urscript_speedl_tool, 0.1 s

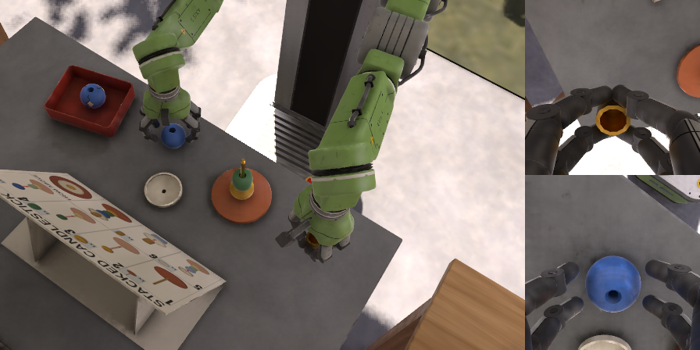R -141 1031 634, 0 100 0, 100 0 2, 58, tips 19 -36 146, 18 37 146, -18 37 146, -18 -36 146. L 135 858 322, 0 100 0, -59 0 81, 0, tips 20 6 146, 18 -8 146, -18 -7 146, -18 9 146. Base. Camera 1073, 5 89 46, 100 -5 0

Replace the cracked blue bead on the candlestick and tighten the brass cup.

speedl(in_tool([0.002, 0.000, 0.041, 0.00, 0.00, 0.00]), a=5) # right
rq_move(183) # right
set_thumb([0.000, 0.029, 0.000]) # right
set_index([0.000, -0.031, 0.000]) # right
set_middle([0.000, -0.031, 0.000]) # right
set_ring([0.000, 0.031, 0.000]) # right
speedl(in_tool([0.000, 0.000, 0.000, 0.00, 0.00, 0.00]), a=5) # left
rq_move(255) # left
set_thumb([0.000, 0.000, 0.000]) # left
set_index([0.000, 0.000, 0.000]) # left
set_middle([0.000, 0.000, 0.000]) # left
set_ring([0.000, 0.000, 0.000]) # left
set_base([0.000, 0.000, 0.00])
